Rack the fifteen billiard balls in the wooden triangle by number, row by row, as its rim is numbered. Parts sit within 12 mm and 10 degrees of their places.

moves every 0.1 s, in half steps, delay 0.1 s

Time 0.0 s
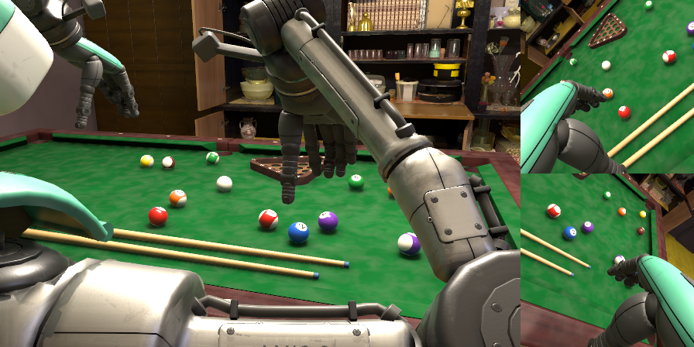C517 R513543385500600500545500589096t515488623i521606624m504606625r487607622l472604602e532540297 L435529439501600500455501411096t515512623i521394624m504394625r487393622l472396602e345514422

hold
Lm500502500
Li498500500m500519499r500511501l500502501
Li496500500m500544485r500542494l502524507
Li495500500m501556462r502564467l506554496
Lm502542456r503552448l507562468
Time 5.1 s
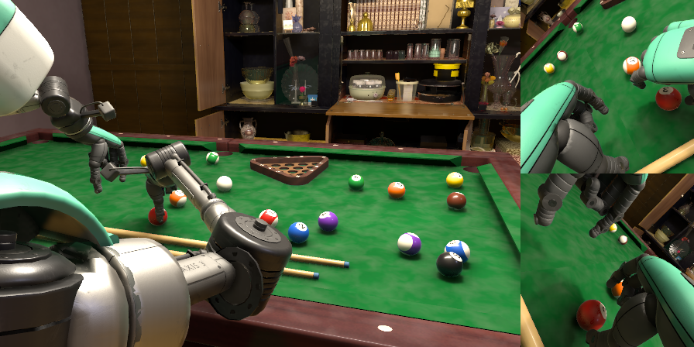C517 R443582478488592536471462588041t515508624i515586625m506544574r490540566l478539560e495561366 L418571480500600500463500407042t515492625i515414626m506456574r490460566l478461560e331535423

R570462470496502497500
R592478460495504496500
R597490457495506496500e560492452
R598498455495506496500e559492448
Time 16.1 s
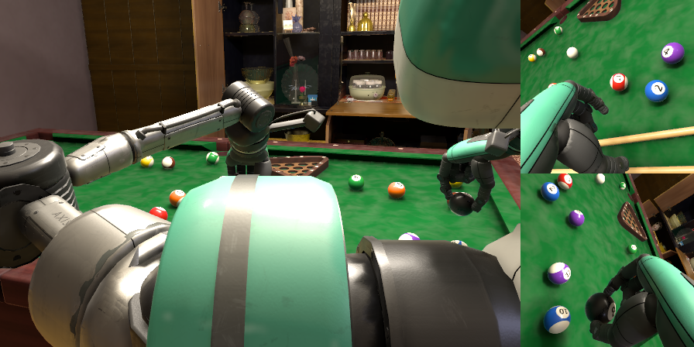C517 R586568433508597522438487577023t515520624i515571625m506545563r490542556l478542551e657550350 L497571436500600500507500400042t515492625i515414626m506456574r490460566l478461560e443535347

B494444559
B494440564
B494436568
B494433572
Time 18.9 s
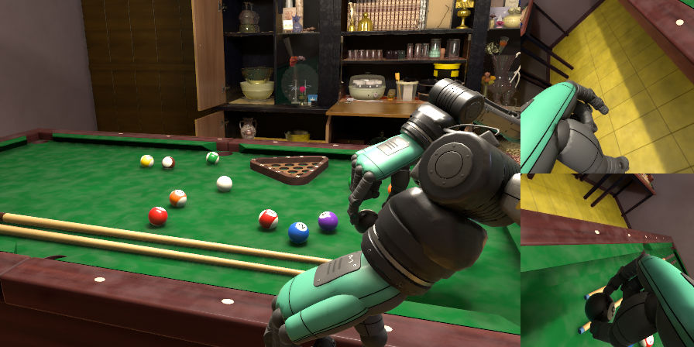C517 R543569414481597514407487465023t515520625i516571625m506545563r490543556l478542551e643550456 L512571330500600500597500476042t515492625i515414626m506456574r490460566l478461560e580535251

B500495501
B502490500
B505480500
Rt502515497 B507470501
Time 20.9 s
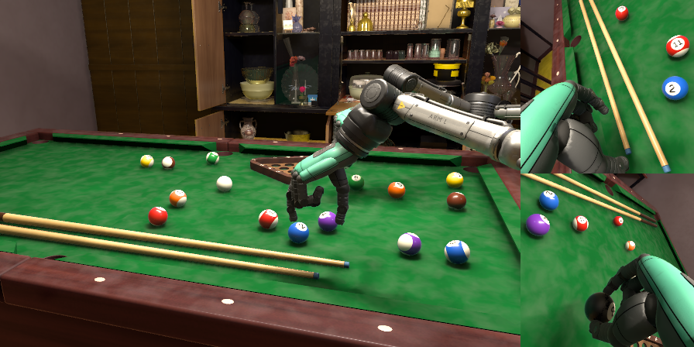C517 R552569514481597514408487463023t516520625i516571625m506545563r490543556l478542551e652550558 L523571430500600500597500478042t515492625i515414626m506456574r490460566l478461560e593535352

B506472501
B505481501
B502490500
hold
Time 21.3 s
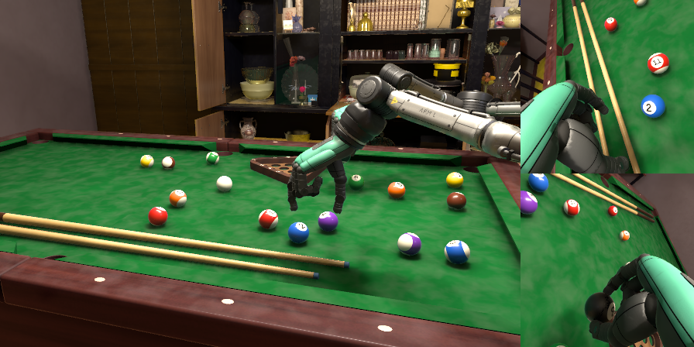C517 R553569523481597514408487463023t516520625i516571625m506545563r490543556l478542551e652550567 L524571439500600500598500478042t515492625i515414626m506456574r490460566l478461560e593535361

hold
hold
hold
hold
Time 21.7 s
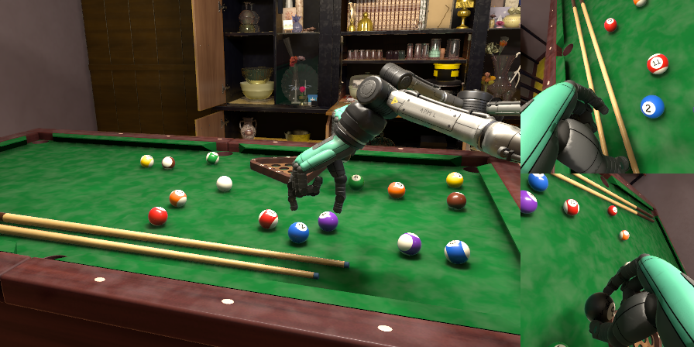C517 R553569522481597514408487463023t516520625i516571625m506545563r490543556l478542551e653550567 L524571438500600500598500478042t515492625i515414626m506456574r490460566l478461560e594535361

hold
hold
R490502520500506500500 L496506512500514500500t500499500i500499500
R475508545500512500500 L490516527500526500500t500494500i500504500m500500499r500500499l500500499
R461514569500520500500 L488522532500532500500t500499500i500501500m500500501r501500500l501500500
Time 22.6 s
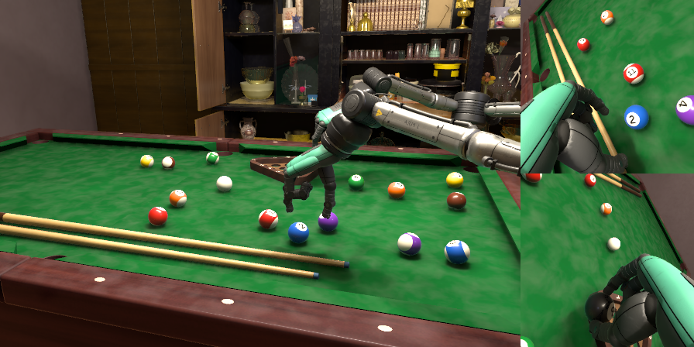C517 R541573543485597517402488483023t516520625i516571625m506545563r490543556l478542551e648551564 L520576447500600500586500450039t515490625i515416626m506456574r490460566l479461559e591538366

R443518598503528501500 L490522531500532500500
R446514589501526502500e462484471 L489520529503532501500
R454512580501524502500 L491520522503528501500
R463508564501520502500 L494510513501518502500
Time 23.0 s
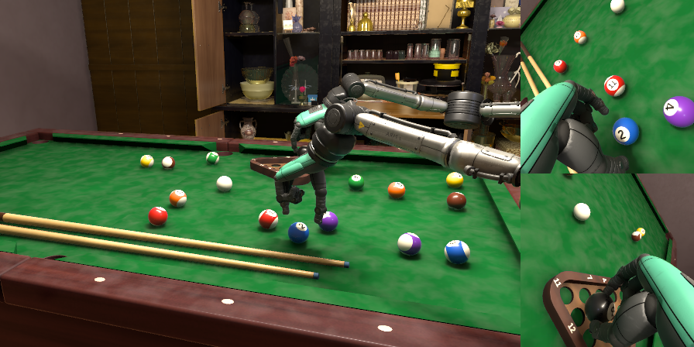C517 R528577565489597520401488504023t516520625i516571625m506545563r490543556l478542551e640548558 L518581454499600501571501429041t515492625i515415626m506456575r490460567l479461560e588541371

R472506548503514501500 L499504504500506500500
R484500527503508501500
hold
hold
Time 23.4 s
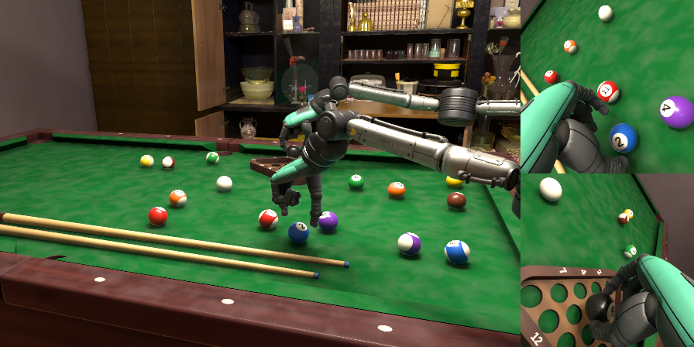C517 R524578571490597521401488511023t516520625i516571625m506545563r490543556l478542551e636547553 L518582455499600500569501427041t515492625i515415626m506456575r490460567l479461560e588542371

hold
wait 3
R502496499
hold
hold
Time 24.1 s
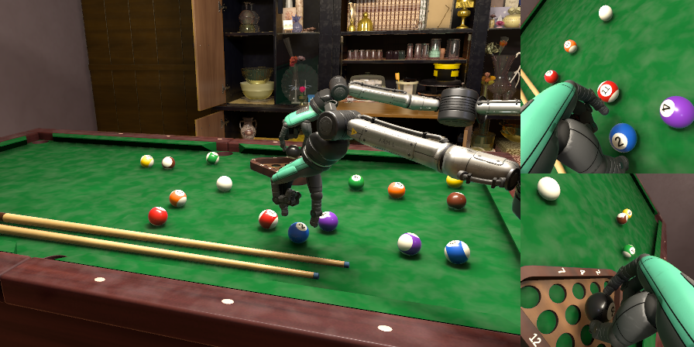C517 R524578571490597522401487511023t516520625i516571625m506545563r490543556l478542551e636547554 L518582455499600500569501428041t515492625i515415626m506456575r490460567l479461560e588542371

hold
R502506499 L502508499t500496500i500504500
R499516498 L502520499e501500497
R499526498 L502526499498502501500t500496500
R499530498 L500522500t500496500i500504500
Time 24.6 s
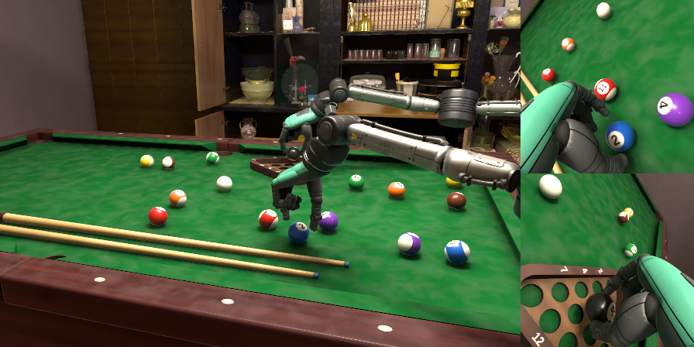C517 R524581571490597521401488511023t516520625i516571625m506545563r490543556l478542551e636548554 L518585454499600500569501427036t515488625i515419626m506456575r490460567l479461560e588542371

R500528500 L500520500i500505500
R501526502 L500514500t500497500
R502522499 Lt500496500i500506500
R502518499 Lt500496500i500506500
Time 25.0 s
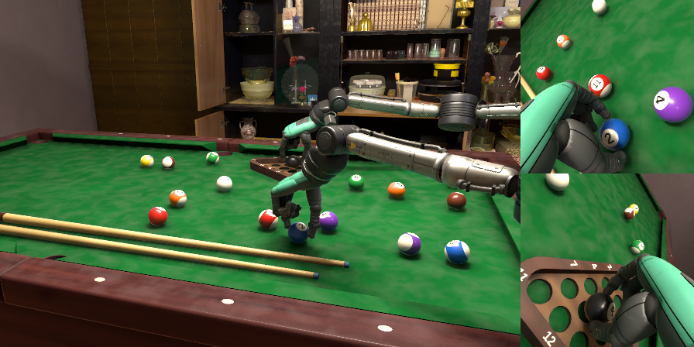C517 R524587571490597521401487511023t516520625i516571625m506545563r490543556l478542551e637551554 L518589455499600500568500427030t515485625i516424626m506456575r490460567l479461560e588543371

R500512500 Lt500496500i500506500
R500508500 Lt500496500i500506500
Lt500499500i500501500
Lt500495499i500506498m500500499r500500499
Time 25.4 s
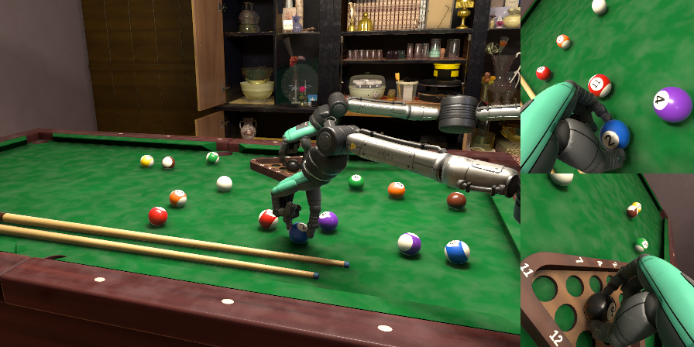C517 R524590571490597521401487511023t516520625i516571625m506545563r490543556l478542551e637552553 L518589455499600500568501427025t515482625i515428626m506456575r490460567l479461560e588543371

R502498499 Lt501489498i501511497m500500497r500500497l500500498
Lt501485497i501515496
Lt501485497m500500497r500500497l500500497
Lt501485497i502515497m500500497r500500497
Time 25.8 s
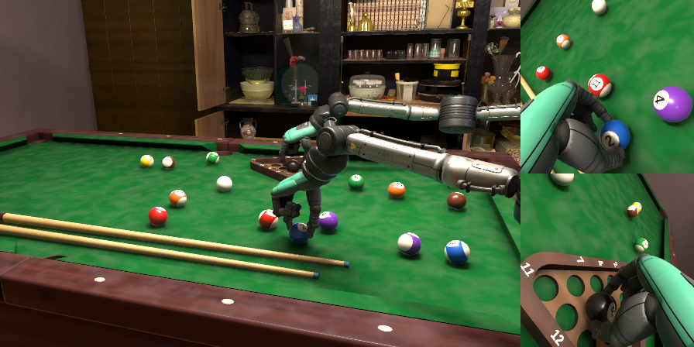C517 R524590571490597521401487511023t516520625i516571625m506545563r490543556l478542551e637552553 L518589455499600500568500427023t515481624i515430625m506456571r490460563l479461557e588543371

R500498500t502511498i501489498 L502496499m500500497r500500497l501500498
Rt500504499i500496499 L503484501m500500497r500500497l501499498
R500500500t500499500i500501500 L506466504
R502498499i500501500 L519450512501504502500m500500497r500500497l500500498
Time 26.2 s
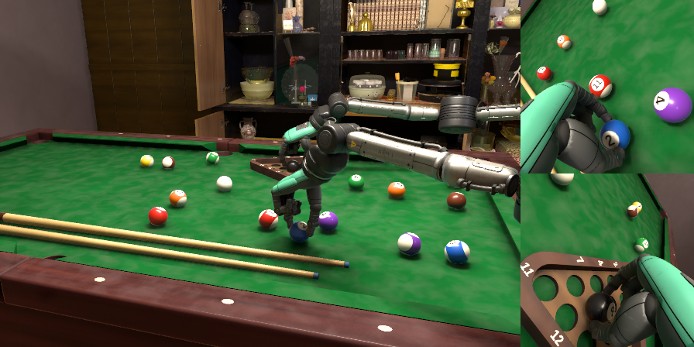C517 R524590571490597521401487511025t516519625i515572625m506545563r490543556l478542551e637552553 L518586455499600500568501427023t515481624i516430626m506456568r490460560l479460555e588542371

R502492499t500498500i501502500 L533442522501510502500
R503478497t500498500i500502500 L545442531500514500500m500500497r500499497l500500498
R509462488498500501500t500495500i500505500m500500502r500499501l500499501 L551446535500518500500
R522456465497496499500t500493500i500508500m500499506r500498504 L550454533502518499500m500499497l500499498e498480505
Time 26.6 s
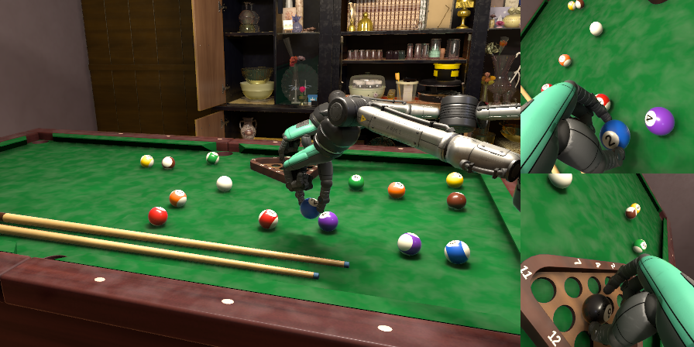C517 R525585569490597521401487511030t516515625i516576626m506545564r490542557l478541551e637551554 L528573462498600500560502420023t515481624i516430626m506456565r490459557l479460552e588539371

R533456437495492498500i500507500r500499503l501498505 L542462530502516499500
R542470415492488496500t500497500m500500506r500499507l501499504e530498530 L534472524500512500500r499499499l500499499
R546486403492486494500m500500506l501498504 L528478518500510500500
R546496397492484494500l500499505 L516486509
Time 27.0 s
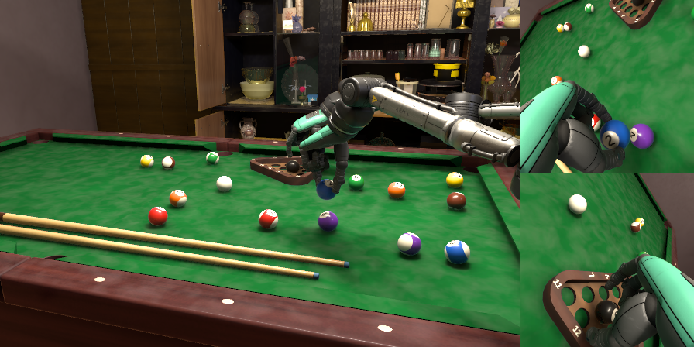C517 R534580551491598516401490503037t516511625i516582625m506544572r490541564l479539556e643551560 L534568466498600501553502415023t515481624i516430626m506455563r490458556l478459551e588536372

R546498395492484494500i499500500r500500502 Lt500485497r500498499
R546498395492484494500m500500501r500500502
R548500394492484494500t499501500
R548500394490484495500e505504502 L500498500
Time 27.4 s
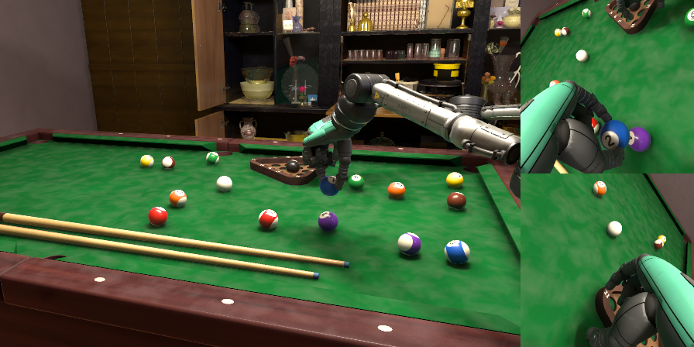C517 R542580532492599510401492493037t515511625i515582625m506544574r490541566l478539559e646554562 L535568466498600501553502415023t515480624i516430626m506455563r490457556l478459551e588536372

R546500397489484493500
R546500397491484493500
R548500394492484494500l501500500
R546500395492484494500
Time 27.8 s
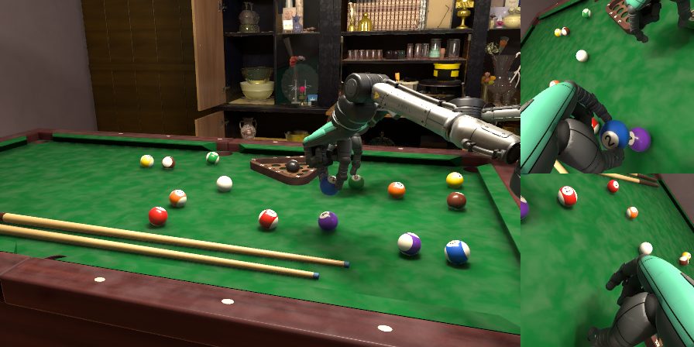C517 R552580510495600503402495482036t515512625i515582625m506544574r490541566l478539560e645555561 L534568466498600501553502415023t515480624i516430626m506455563r490457556l478459551e588536372

R546498395492484494500
R546498397490484495500e481504481
R546500397490486495500e478504480
R546498397492486494500e474506475
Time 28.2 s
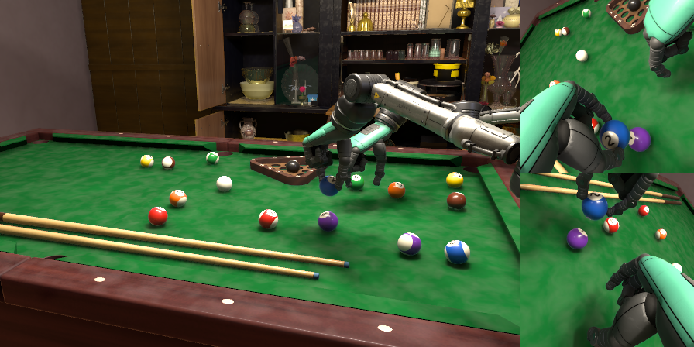C517 R562580488498600497404497472036t515512625i515582625m506544574r490541566l479539560e642557557 L534568466498600501553502415023t515480624i516430626m506455563r490457556l478459551e588536372

R546500395492484494500e470508468 Lt502485497i501515496
R546498395492484494500
R546498397492484494500
R546498397490484495500
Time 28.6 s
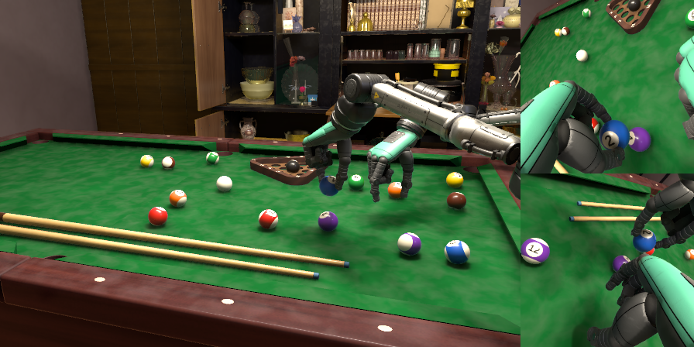C517 R572580466503600491408499461036t515512625i515582625m506544574r490541566l479539560e635558550 L534568466498600501553502415023t515481624i515430625m506455563r490457556l478459551e588536372

R546500397490484495500
R546500395492486496500
R544500397492486496500e468502446
R541502405492486496500
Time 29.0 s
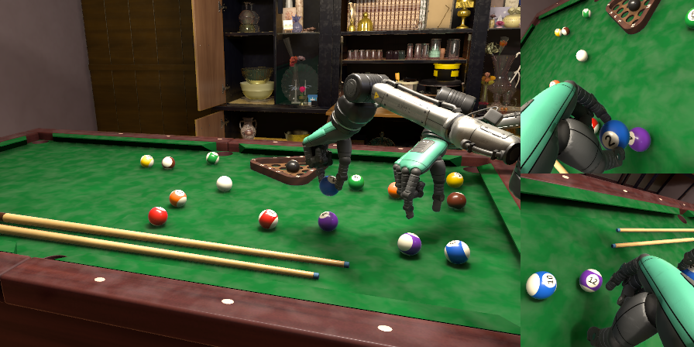C517 R582580445507599486413500451036t515512625i515582625m506544574r490541566l479539560e628560539 L534568466498600501553502415023t515481624i515430625m506455563r490457556l478459551e588536372

R537506417492488496500
R529514437492490496500
R518520460495492498500
R509514482
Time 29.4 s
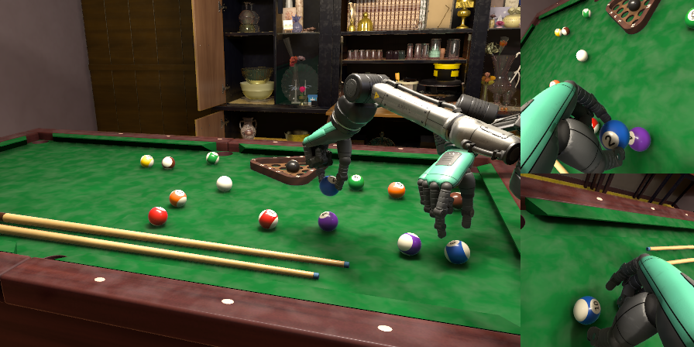C517 R588582431511598482417500445036t515512625i515582625m506544574r490541566l479539560e625563531 L534568466498600501553502415023t515481624i515430625m506455563r490457556l478459551e588536372

R504504494
hold
hold
R500510500t500502500i500497500
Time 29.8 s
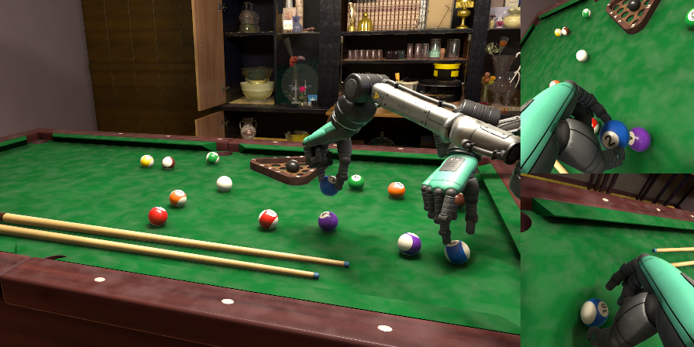C517 R588583430511598482417499444036t515512625i515582625m506544574r490541566l479539560e625563531 L534568466498600501553502415023t515481624i515430625m506455563r490457556l478459551e588536372

R498522501t500504500i500495500 Lt500485497
R498528501
R498526501t500504500i500495500
R500522500t500504500i500495500
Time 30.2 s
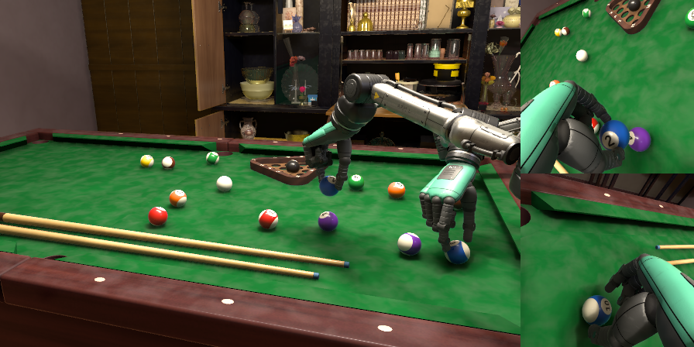C517 R588588430511598482417499444030t515515625i515577626m506544574r490541566l479539560e626566531 L534568466498600501553502415023t515481624i515430625m506455563r490457556l478459551e588536372

R500516500t500504500i500495500
Rt500504500i500494500
Rt500505500i500494500
Rt500503499i500496499
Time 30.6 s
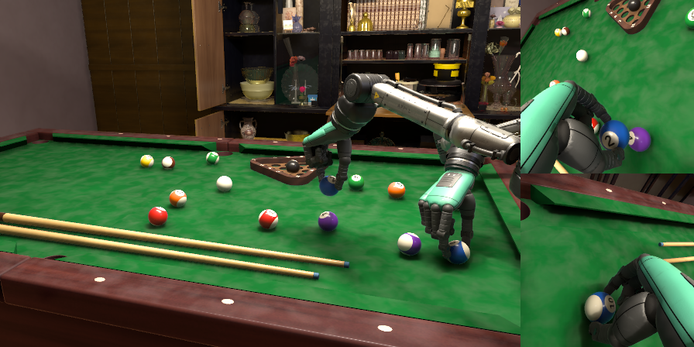C517 R588590430511598482417499444025t515518625i515572626m506544574r490541566l479539560e627567531 L534568466498600501553502415023t515481624i515430625m506455563r490457556l478459551e588536372

Rt500509498i501492498m500500498r500500498l500501499
R502500499t501514497i502487497m500500497r500500497l501500497
Rt501515497i502486497m500500497
Rt501515497i502485497m500500497r500500497l501500497
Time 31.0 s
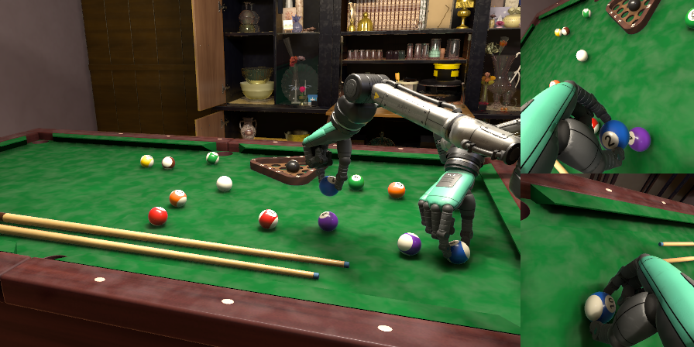C517 R588590430511598482417499445023t515520624i515572625m506544571r490541563l479539557e627567531 L534568466498600501553502415023t515481624i515430625m506455563r490457556l478459551e588536372

R501496502m500500497r500500497l501500497
R498478507m500500497
R492456520m500500497r500500497l500500498
R481446547500504500500e504472530
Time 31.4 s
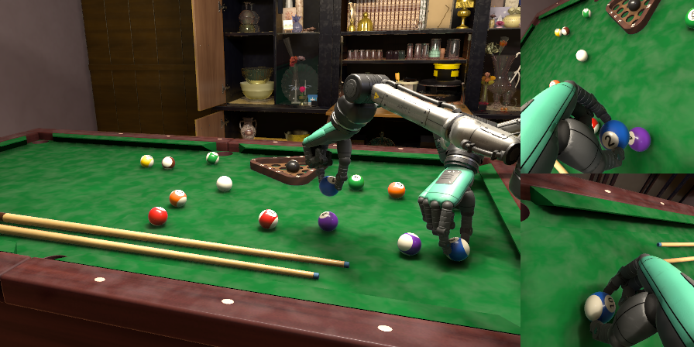C517 R587585433511598482417499445023t515520624i515571625m506544567r490540560l479539554e627565532 L534568466498600501553502415023t515481624i515430625m506455563r490457556l478459551e588536372

R470450576499508498500m500500497r500501497l500501498e515472548
R462458596499510498500
R458468604500510500500m500500497r500501498l500501498
R456474604500510500500
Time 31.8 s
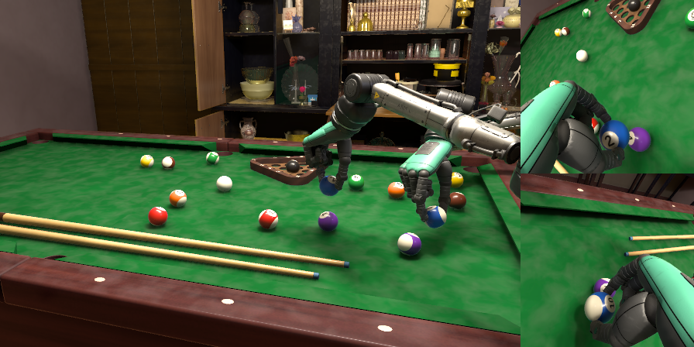C517 R580578450511598481413500450023t515520624i515571625m506544564r490541558l479540552e631561543 L534568466498600501553502415023t515481624i515430625m506455563r490457556l478459551e588536372

R458474604500510500500
R459474606500510500500m500501499r499501499l500501499
R458474604500510500500
R462478596500510500500
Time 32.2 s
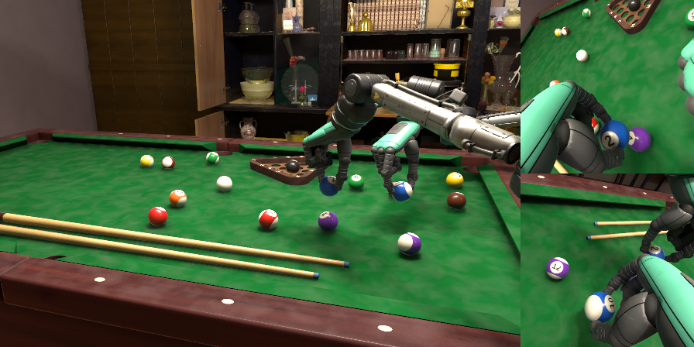C517 R570573472509598480410499456023t515520624i515571625m506545563r490542556l478541551e638559553 L534568466498600501553502415023t515481624i515430625m506455563r490457556l478459551e588536372

R467480586500510500500e521482529
R473482569502508499500
R480486552502506499500
R490492527
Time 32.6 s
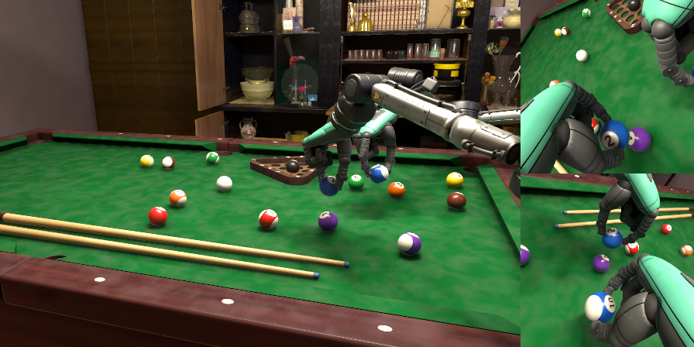C517 R564569487508598480408500462023t515520624i515571625m506545563r490542556l478541551e641556557 L534568466498600501553502415023t515481624i515430625m506455563r490457556l478459551e588536372

hold
hold
Lt500485497
hold
B499498501
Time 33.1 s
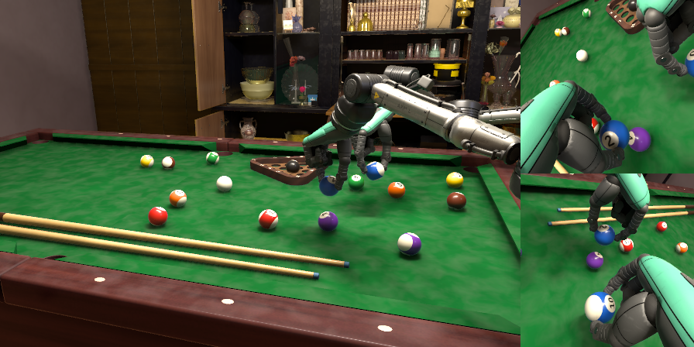C517 R564569488508598480407500462023t515520624i515571625m506545563r490542556l478541551e642556557 L534568466498600501553502415023t514481624i515430625m506455563r490457556l478459551e588536372

B498493504
B496487508
B494482511
Rt502515497r500501499 B492478513
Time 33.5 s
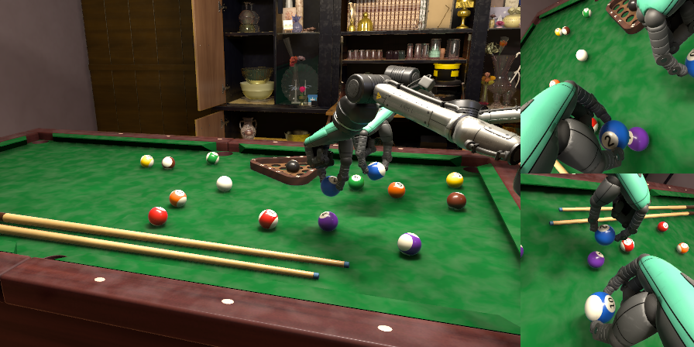C517 R566569489509598480408500460023t515520624i515571625m506545563r490542556l478541551e642556560 L537568467498600501555502416023t514481624i515430625m506455563r490457556l478459551e592536374

B490473516
B489468519
B487463522
B486459525
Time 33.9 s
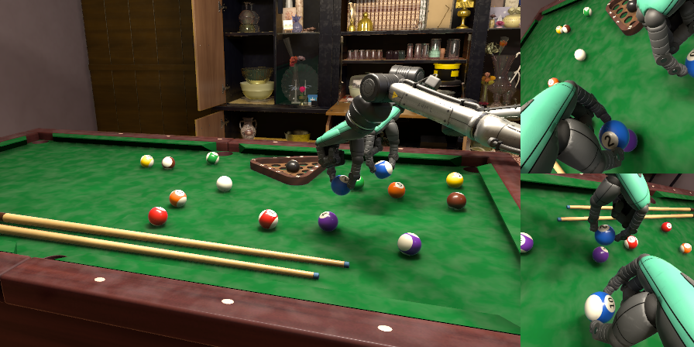C517 R572569492510598481410500456023t515520624i515571625m506545563r490543556l478541551e644556567 L544568469498600501559502419023t514481624i515430625m506455563r490457556l478459551e604536379

B485455527
B484451529
B482447531
B481444534
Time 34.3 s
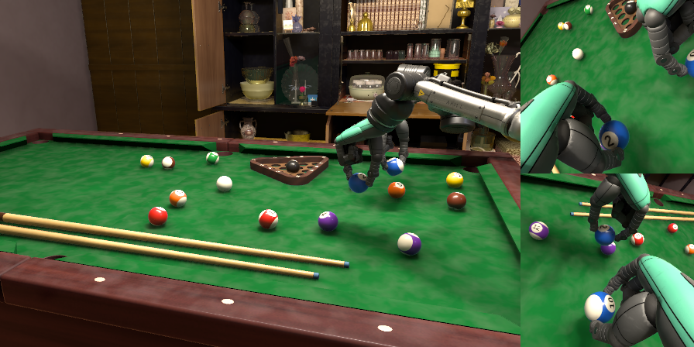C517 R579569497511598481414500449023t515520624i515571625m506545563r490543556l478541551e646556579 L553568471498600501565502424023t514481624i515430625m506455563r490457556l478459551e622536388

B481441536
B480438537
B479435538
R500498502 B478434539
